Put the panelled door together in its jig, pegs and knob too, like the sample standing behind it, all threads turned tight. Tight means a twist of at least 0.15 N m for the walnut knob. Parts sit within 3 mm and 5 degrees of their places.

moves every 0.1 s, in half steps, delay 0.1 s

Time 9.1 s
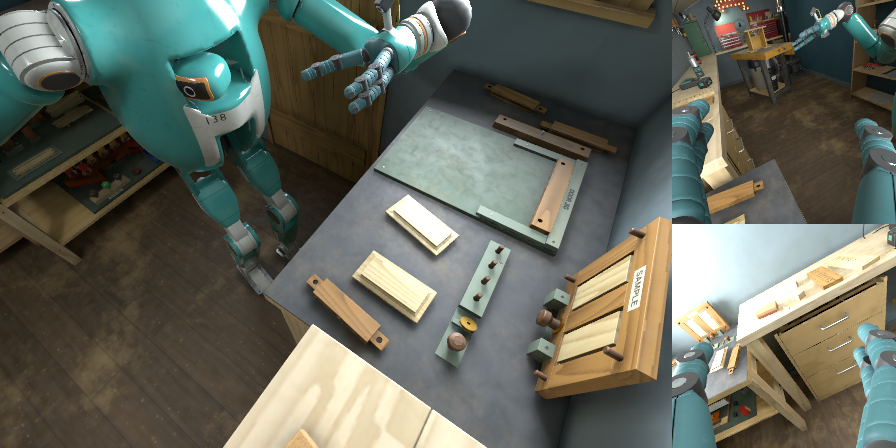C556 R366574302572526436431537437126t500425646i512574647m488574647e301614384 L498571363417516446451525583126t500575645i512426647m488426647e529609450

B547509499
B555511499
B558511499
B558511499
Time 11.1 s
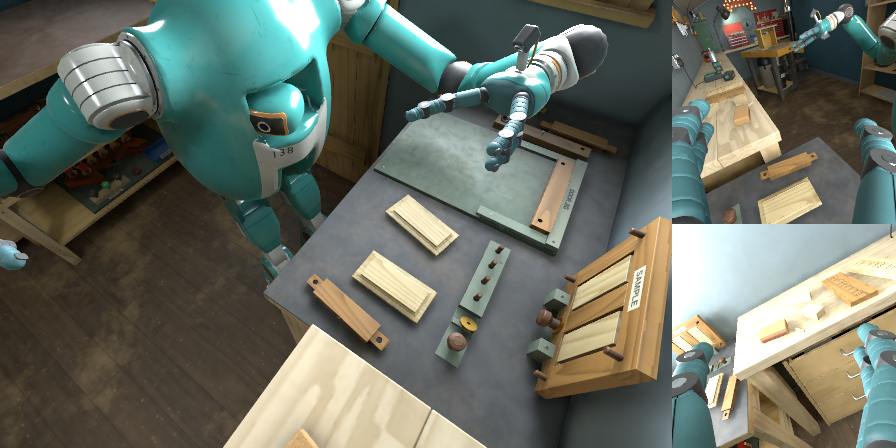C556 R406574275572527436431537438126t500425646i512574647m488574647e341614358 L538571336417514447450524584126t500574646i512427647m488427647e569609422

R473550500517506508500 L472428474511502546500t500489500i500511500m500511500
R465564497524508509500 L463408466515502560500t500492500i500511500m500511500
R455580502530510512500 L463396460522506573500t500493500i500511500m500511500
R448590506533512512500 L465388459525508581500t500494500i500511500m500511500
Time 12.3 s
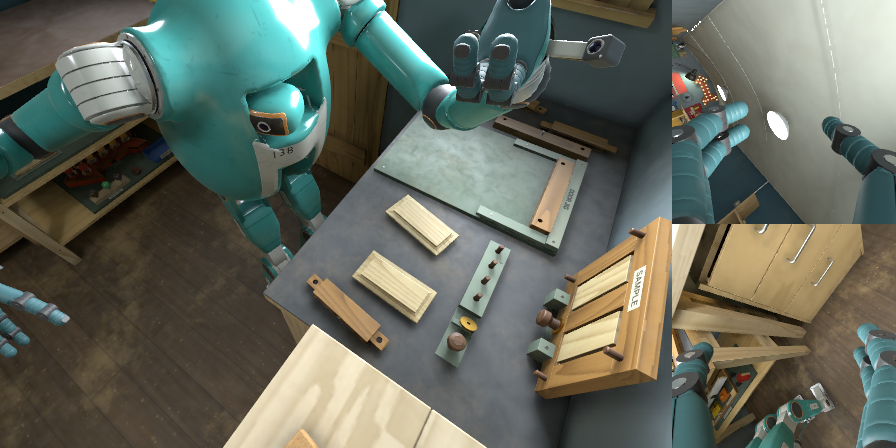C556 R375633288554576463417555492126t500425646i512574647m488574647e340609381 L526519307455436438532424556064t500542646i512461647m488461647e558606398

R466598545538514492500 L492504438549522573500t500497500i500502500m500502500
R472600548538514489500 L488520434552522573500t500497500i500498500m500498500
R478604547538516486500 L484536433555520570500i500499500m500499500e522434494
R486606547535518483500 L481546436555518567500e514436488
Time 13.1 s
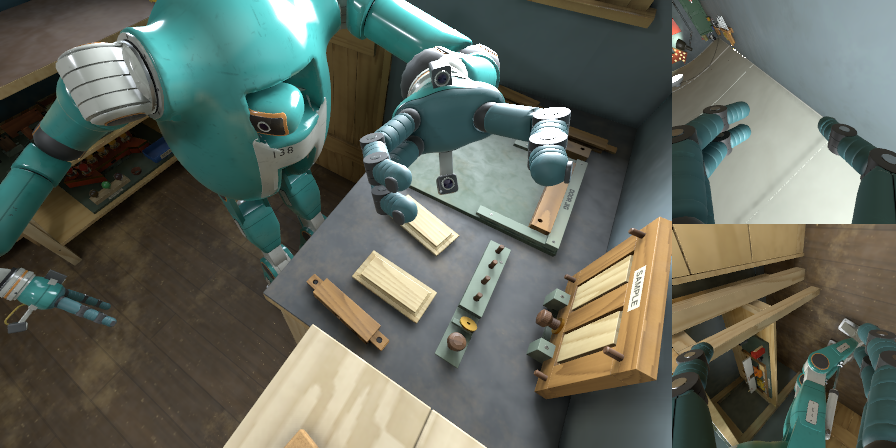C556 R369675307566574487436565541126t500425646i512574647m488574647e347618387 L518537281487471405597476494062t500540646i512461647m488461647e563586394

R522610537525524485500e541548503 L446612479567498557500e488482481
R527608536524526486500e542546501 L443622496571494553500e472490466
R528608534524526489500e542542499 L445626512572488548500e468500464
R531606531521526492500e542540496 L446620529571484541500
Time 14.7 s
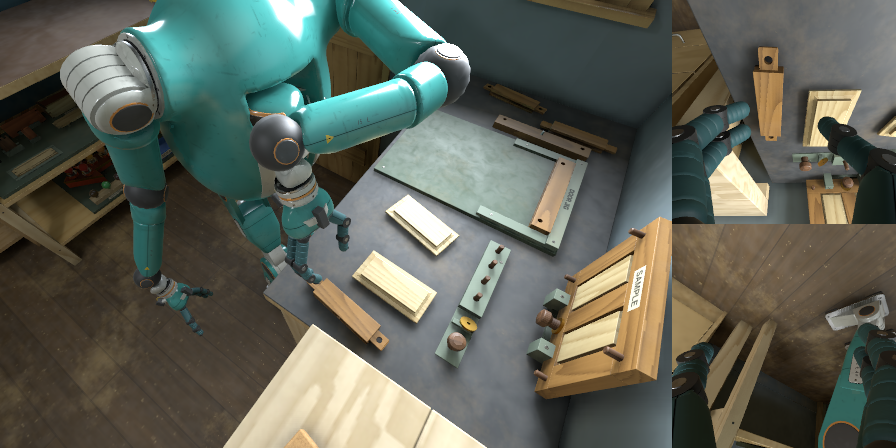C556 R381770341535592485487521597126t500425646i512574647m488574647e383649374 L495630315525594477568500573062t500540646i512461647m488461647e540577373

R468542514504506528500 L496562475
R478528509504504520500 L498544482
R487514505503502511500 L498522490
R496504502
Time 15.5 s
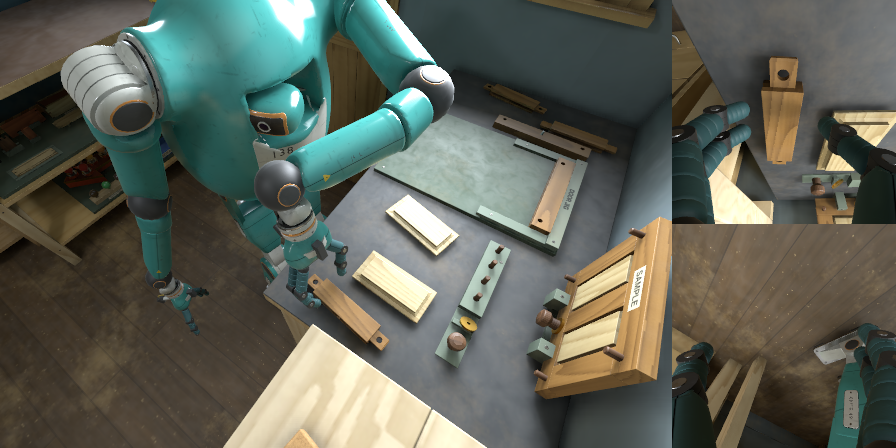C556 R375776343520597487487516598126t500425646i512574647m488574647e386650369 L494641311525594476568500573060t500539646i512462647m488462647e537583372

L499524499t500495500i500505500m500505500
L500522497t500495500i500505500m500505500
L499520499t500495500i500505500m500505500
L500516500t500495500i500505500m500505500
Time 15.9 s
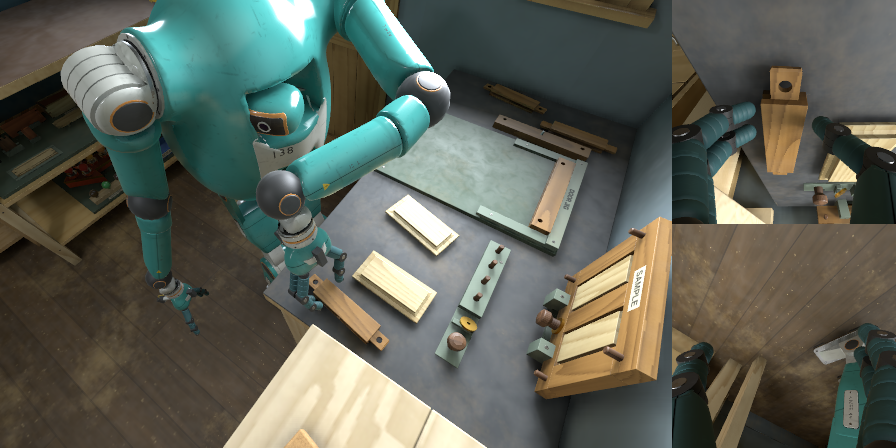C556 R375776343520597487487516598126t500425646i512574647m488574647e386650369 L494646310525594476568500573048t500533646i512468647m488468647e536586372

L500510500t500495500i500505500m500505500
Lt500494500i500505500m500505500
Lt500494500i500505500m500505500
Lt500494500i500505500m500505500
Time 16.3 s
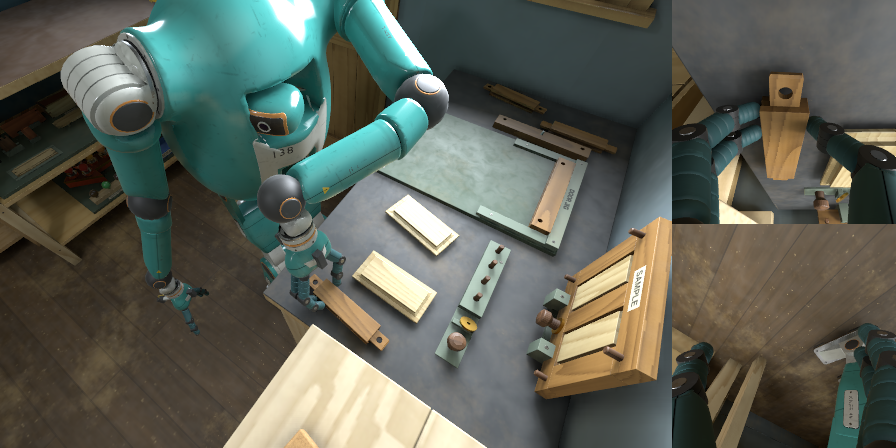C556 R375776343520597487487516598126t500425646i512574647m488574647e386650369 L494647310525594476568500573038t500528646i512472647m488472647e536586372

Lt500499500i500501500m500501500
Lt500488496i500509497m500509497
Lt500477491i500517495m500518494
Lt500469486i500524492m500524491
hold
Lt500473488i500521493m500522492
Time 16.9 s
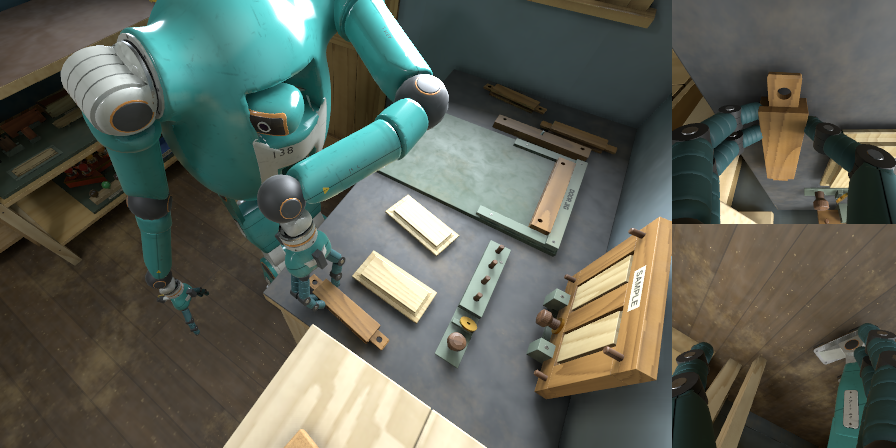C556 R375776343520597487487516598126t500425646i512574647m488574647e386650369 L494647310525594476568500573033t500525645i512474646m488474646e536587372

L500496500t500479492i500516495m500518495
L500476500
L504454504
L523446522500498500500
L547452544t500478492i500518495m500519494e556472528
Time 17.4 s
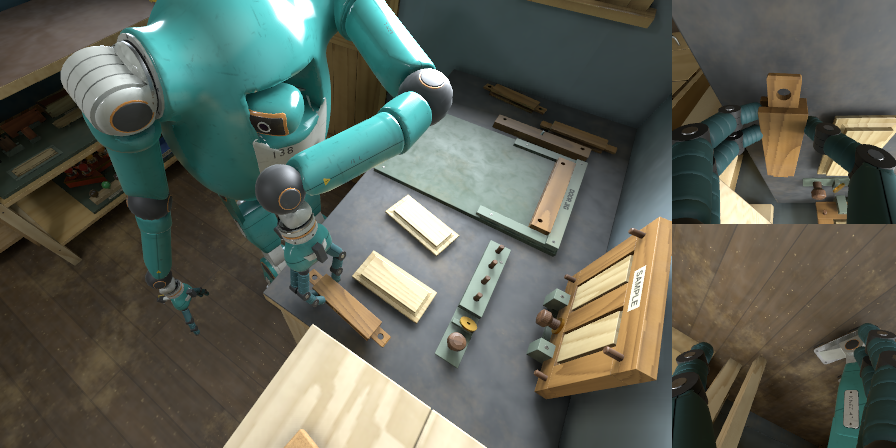C556 R375776343520597487487516598126t500425646i512574647m488574647e386650369 L494641311525594476568500573034t500525645i512474646m488474647e537584372

L564472563501496501500t500475490i500520494m500522493e574482544
L573492574t500472488i500522493m500524492
L576502577500496500500t500471487i500523492m500525491
L578502575
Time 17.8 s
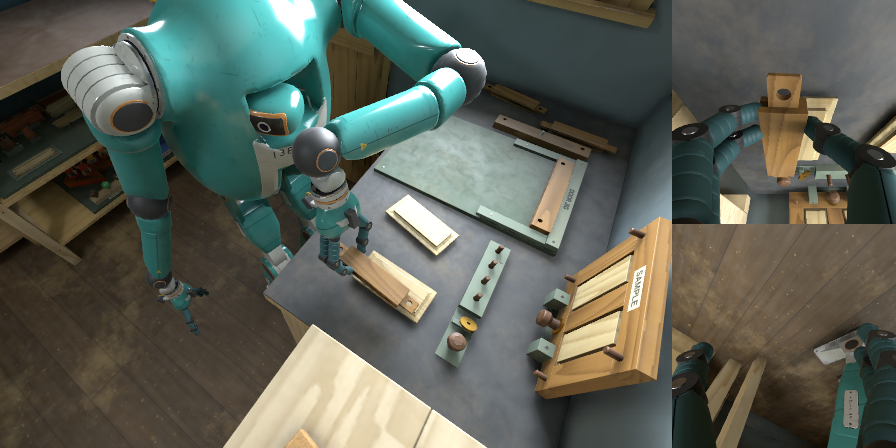C556 R375776343520597487487516598126t500425646i512574647m488574647e386650369 L511636327525594477566501575033t500524645i512474646m488474647e556581385

L576502577501496499500
L576502577
L578502575501496499500
L576502574
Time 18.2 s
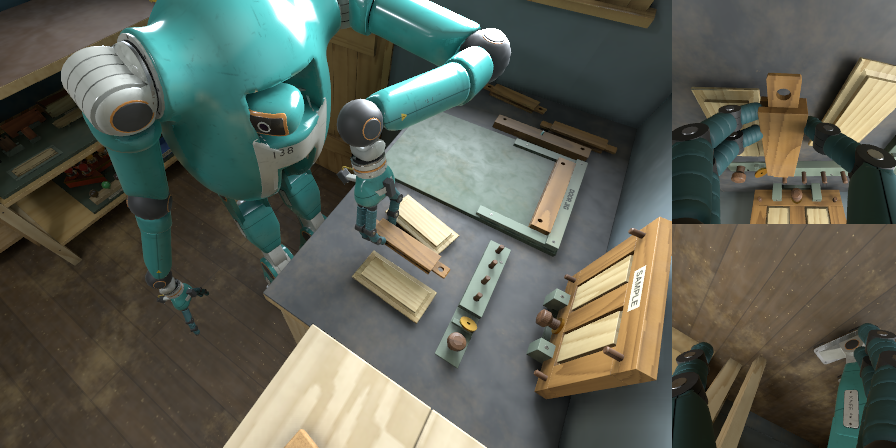C556 R375776343520597487487516598126t500425646i512574647m488574647e386650369 L528636344526594477564500577033t500524645i512474646m488474647e571581403

L575500575501496501500
L576500577e540480609
L578502575500496500500e532476612
L576502577501496499500e522476617
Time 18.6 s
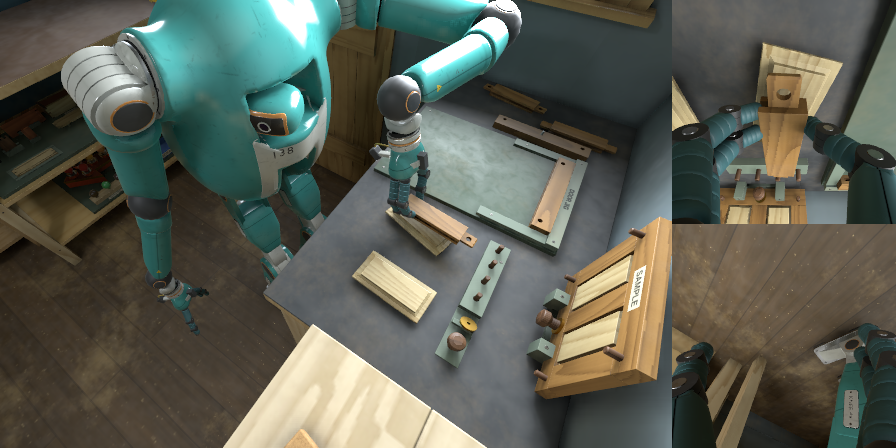C556 R375776343520597487487516598126t500425646i512574647m488574647e386650369 L543637358526594478563501578033t500524645i512474646m488474647e578579421

L576502577501496499500e513474618
L576500574
L576502574500496500500
L575500575500496500500
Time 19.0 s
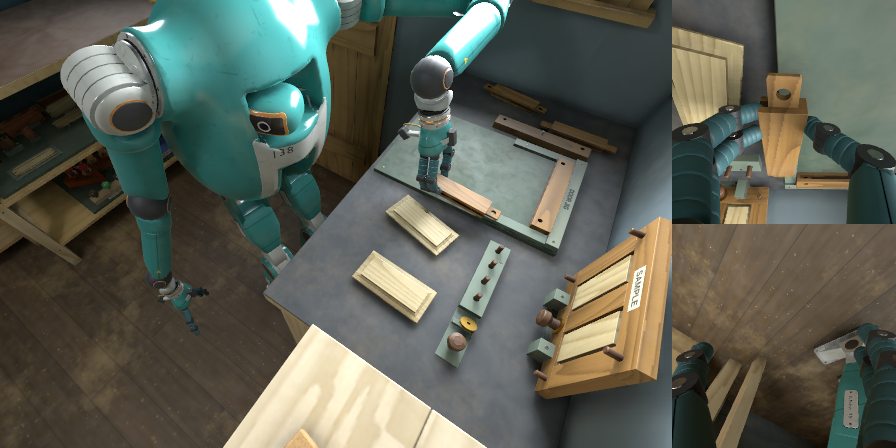C556 R375776343520597487487516598126t500425646i512574647m488574647e386650369 L562637376527594479560500580033t500524645i512474646m488474647e581571453

L576502577500496500500
L576502577500496500500
L578500575
L578500575500496500500
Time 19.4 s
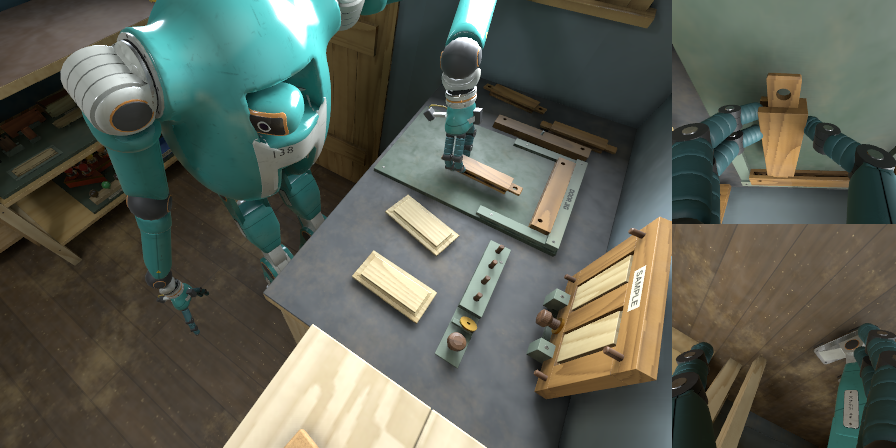C556 R375776343520597487487516598126t500425646i512574647m488574647e386650369 L576637391527594480559500581033t500524645i512474646m488474647e577565471

L578502575
L575504575501496499500
L572506573
L567510568499498499500
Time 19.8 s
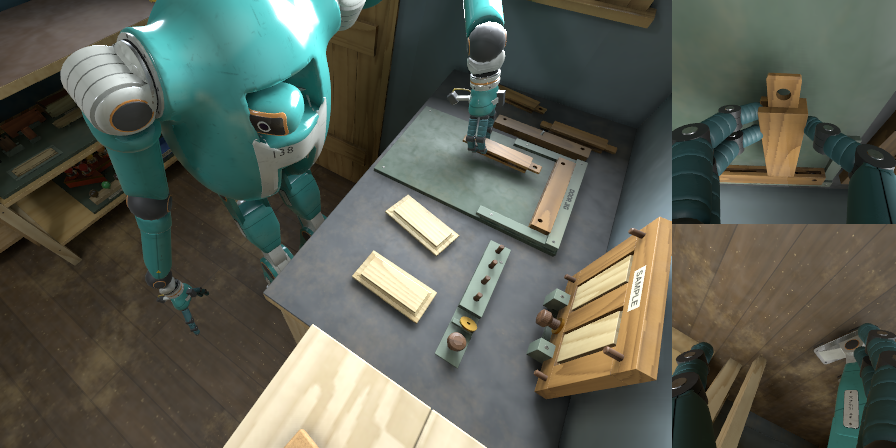C556 R375776343520597487487516598126t500425646i512574647m488574647e386650369 L595638409528594481557500582033t500524645i512474646m488474647e567554488

L553514552
L535514536
L518508516
hold
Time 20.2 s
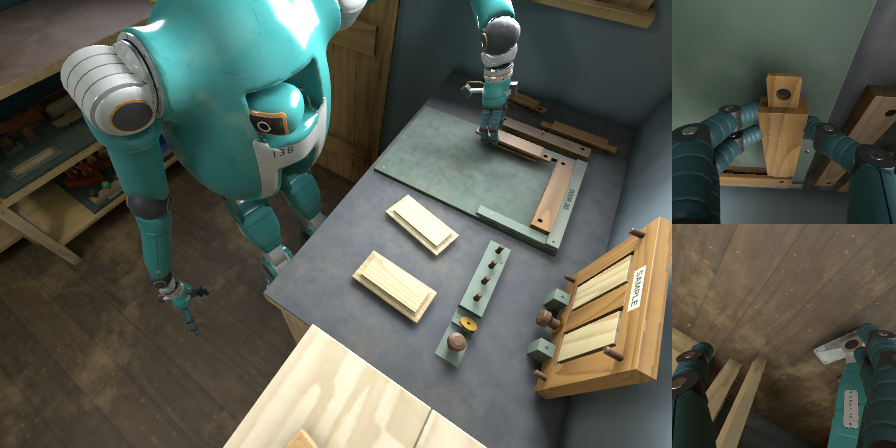C556 R375776343520597487487516598126t500425646i512574647m488574647e386650369 L604641418529594480556500583033t500524645i512474646m488474647e564552491

hold
hold
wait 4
L499502499
L500506500499502499500
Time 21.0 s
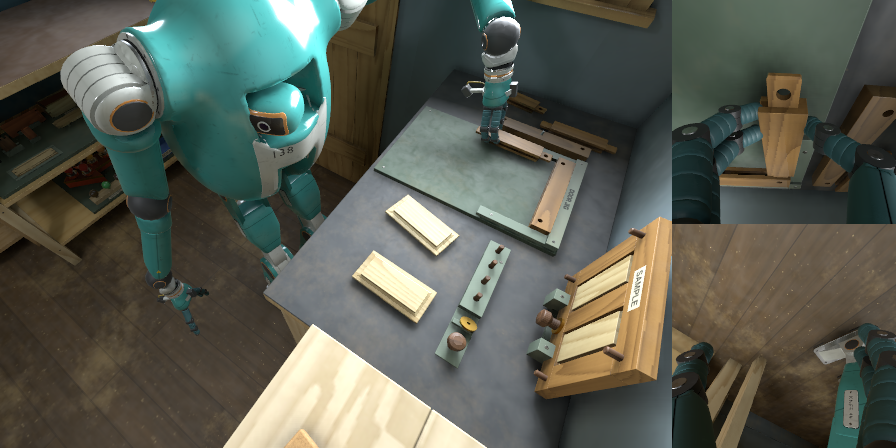C556 R375776343520597487487516598126t500425646i512574647m488574647e386650369 L604641418529594481556500583033t500524645i512474646m488474647e564552491

L500510500497504497500
L503510500497502497500
L506508497
L507508496
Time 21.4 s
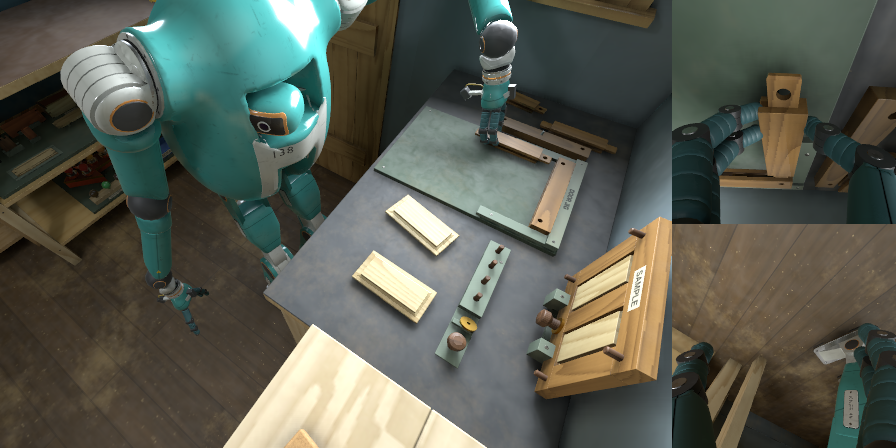C556 R375776343520597487487516598126t500425646i512574647m488574647e386650369 L604643417530593478558501582033t500524645i512474646m488474647e564553491

L507508496
L507506496499500499500
L507502496
L508500494
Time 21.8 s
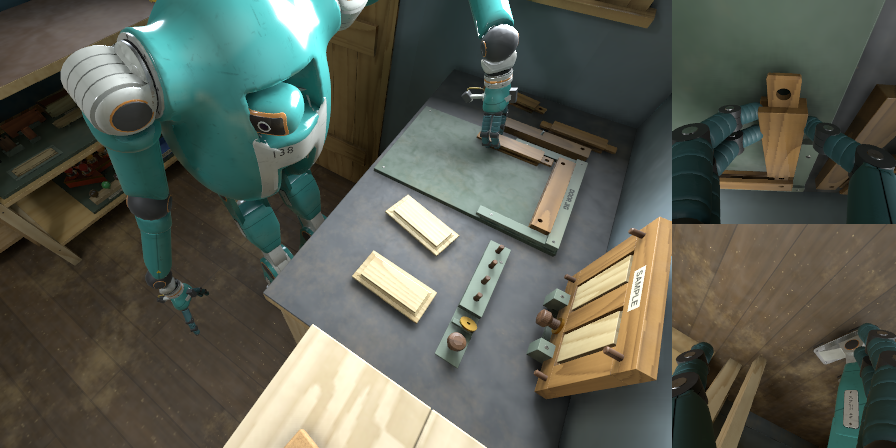C556 R375776343520597487487516598126t500425646i512574647m488574647e386650369 L605644416530593478558501582033t500524645i512474646m488474647e565554490

L510500493
L508500494
L510500495
L510500495
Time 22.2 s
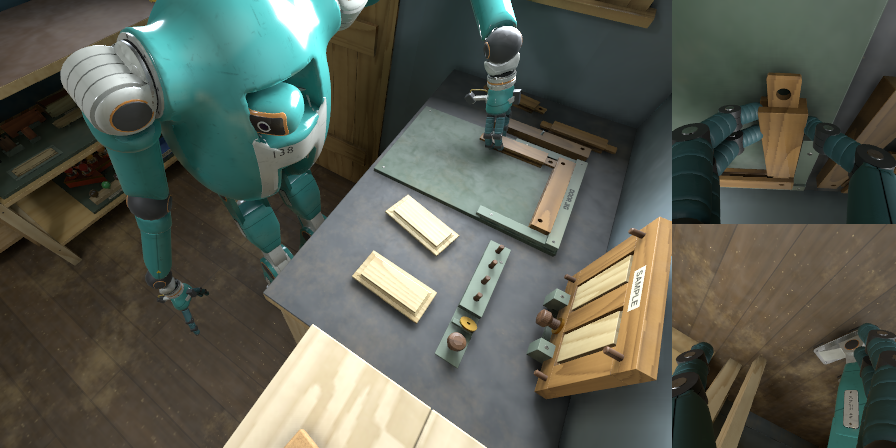C556 R375776343520597487487516598126t500425646i512574647m488574647e386650369 L607644415530593478558501582033t500524645i512474646m488474647e566555489

L508500494
L508500494t500472488
L508500494t500478492i500518495m500520493
L508500494t500480493i500517495m500519494
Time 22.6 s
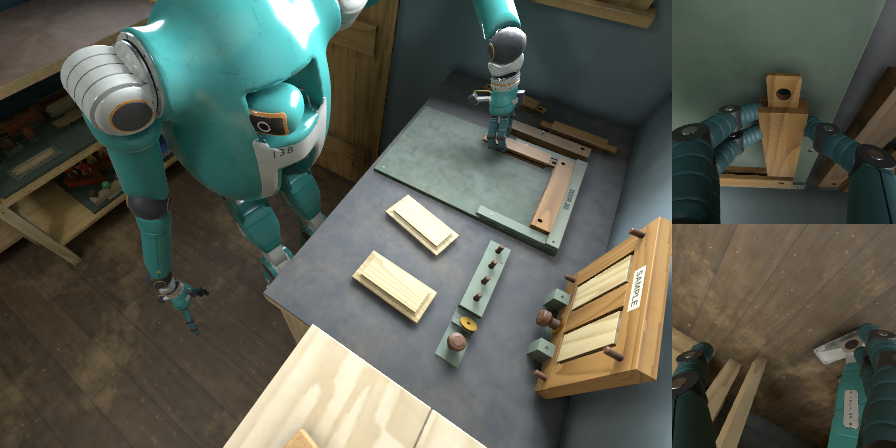C556 R375776343520597487487516598126t500425646i512574647m488574647e386650369 L609644414530593478558501582033t500524645i512474646m488474647e567556488

L510500493
L510500493
L508500494
L508500494
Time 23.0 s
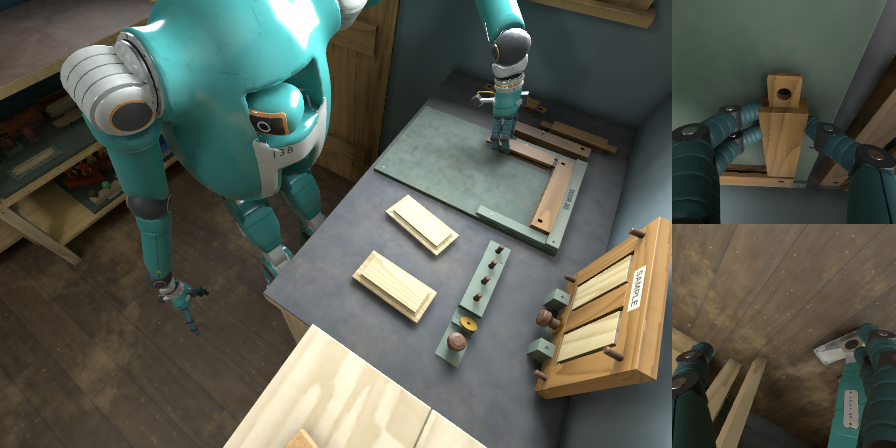C556 R375776343520597487487516598126t500425646i512574647m488574647e386650369 L611644412530593478557501582034t500525645i512474646m488474647e568557487

L508500494
L507500496
hold
L503500500500500500500t500479492
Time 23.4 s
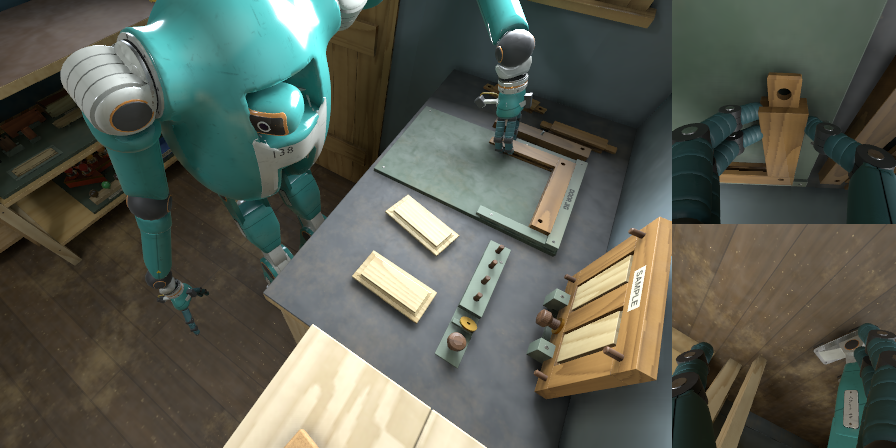C556 R375776343520597487487516598126t500425646i512574647m488574647e386650369 L613644411530593478557501582034t500525645i512474646m488474647e569558486

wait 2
Lt500490497i500508498m500509498
L501498499t500501500i500499500m500499500
Lt500502500i500498500m500498500
Lt500502500i500497500m500497500
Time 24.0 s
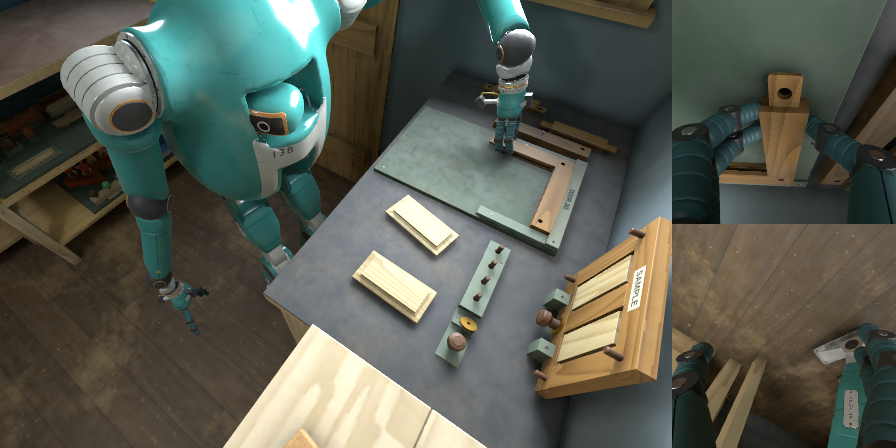C556 R375776343520597487487516598126t500425646i512574647m488574647e386650369 L613644411530593478558501582038t500527645i512473646m488472647e569558486

Lt500503500i500496500m500496500
Lt500509500i500492500m500493500
L501490501t500511500i500494500
L501480501t500510500m500496500
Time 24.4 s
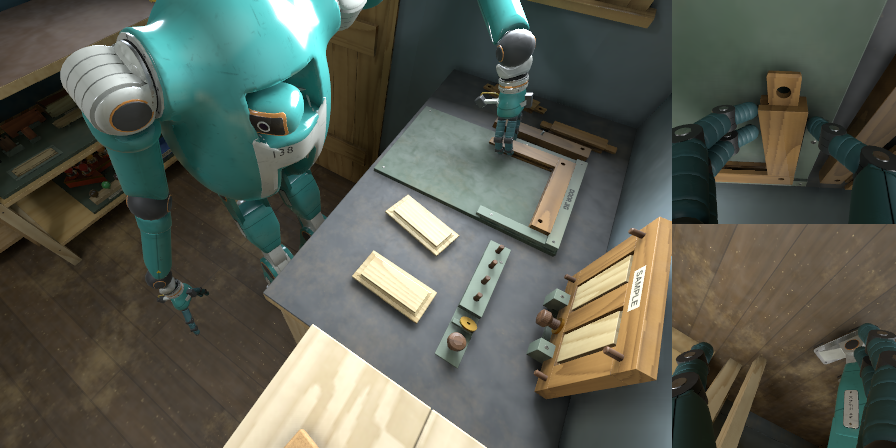C556 R375776343520597487487516598126t500425646i512574647m488574647e386650369 L613643411530593478557501582051t500534645i512466646m488466647e568558486

L500476500t500504500
L499476499t500499500
L500484500
L500492500
